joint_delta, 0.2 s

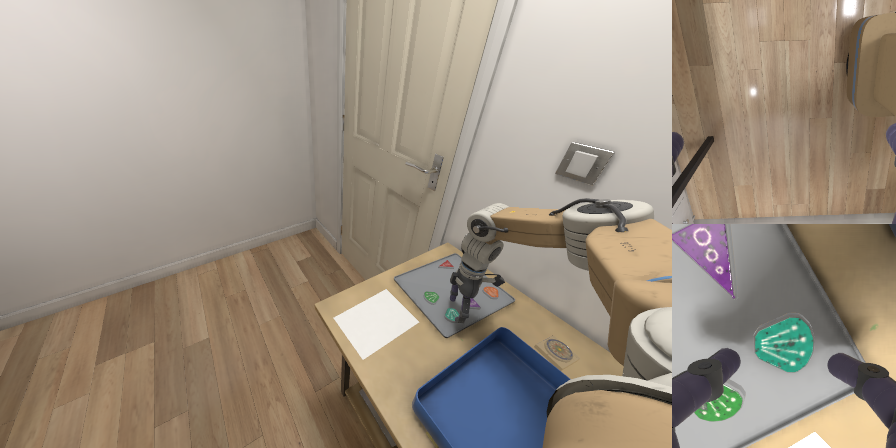R joints 68 67 -97 65 -61 3 -51, 325 -582 46, 0 -1 -100, -77 64 0, 56, tips 0 -36 146, 0 36 147. L joints 131 23 78 107 71 33 -140, 135 615 339, 0 0 -100, 0 -100 0, 126, tips 0 75 146, 0 -74 147. Torso joints 549. Base. Head -30 35. Camera 94 -44 675, 71 -41 -58, -50 -87 0

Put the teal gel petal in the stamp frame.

R501497500496499501499499t500500500i500500500 B500500500
